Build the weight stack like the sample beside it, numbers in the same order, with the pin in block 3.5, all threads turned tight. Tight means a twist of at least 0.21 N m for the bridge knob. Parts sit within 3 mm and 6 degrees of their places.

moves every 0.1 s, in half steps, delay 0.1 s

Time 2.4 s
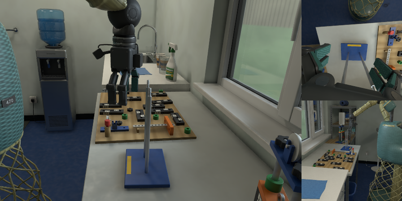C521 R482557408499600500519500598112e395437352

hold
B500500498
B500500491
B500500482
B500500474
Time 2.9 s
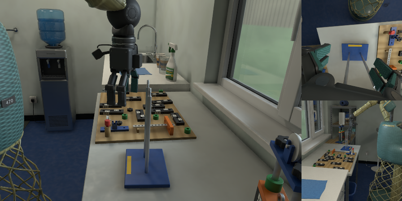C521 R481557404499600500521500598112e393437350

B500500466
R499500498 B500500457
B500500450
B500500443
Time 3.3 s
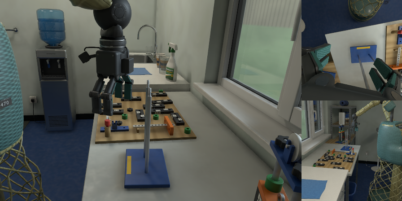C521 R474557385499600500533500594112e380437343

B500500437
B500500431
R498498500 B500500426
B500500423
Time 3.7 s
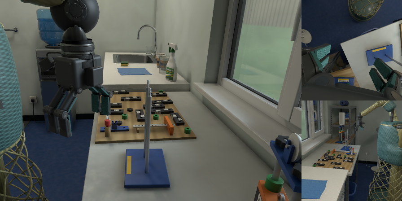C521 R458557357499600500551500586112e358437334

B500500420
B500500418
B500500417
R500500500 B500500417
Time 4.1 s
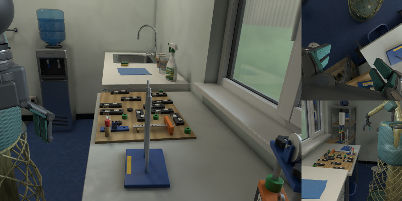C521 R432557328499600500571500571112e329437330

B500500418
B500500420
B500500423
B500500426
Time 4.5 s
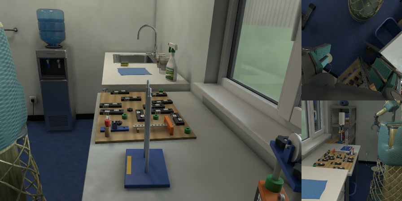C521 R401557306500600501586500552112e301437333

B500500432
B500500436
B500500443
R501500502 B500500449
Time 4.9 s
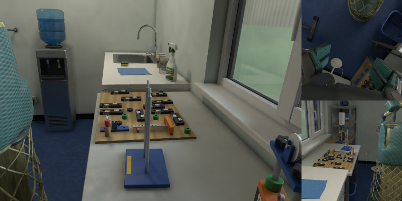C521 R372557295500600501594500534112e279437341

R503500503 B500500456
B500500464
B500500473
B500500482
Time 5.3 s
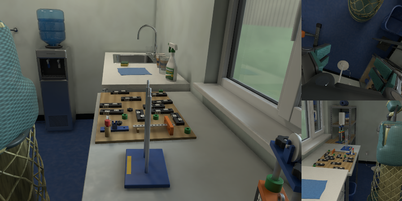C521 R355557291500600501597500523112e268437347

R502500499 B500500490
R504500499 B498500497
R504500501 B492500500
B483500501
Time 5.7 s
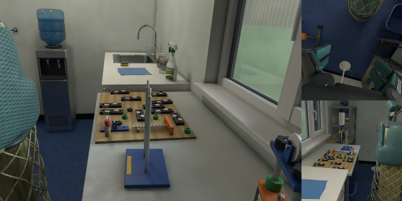C521 R352557291500600501598500522112e266437349

B473500501
B464500500
B456500500
B449500500
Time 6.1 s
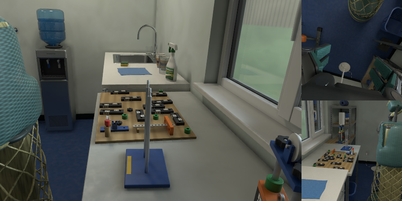C521 R349557306500600501598500522112e263437364

B443500500
B438500500
B434500500
B432500500
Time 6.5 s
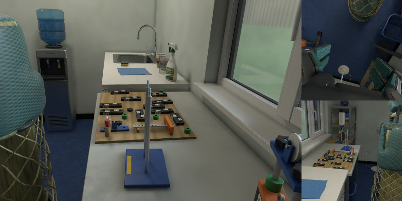C521 R344557332500600501598500522112e258437389

B430500500
B430500500
B432500500
B435500500
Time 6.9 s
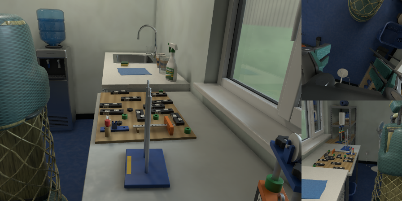C521 R337557361500600500598500522112e251437419

B438500500
B443500500
B449500499
B457500499
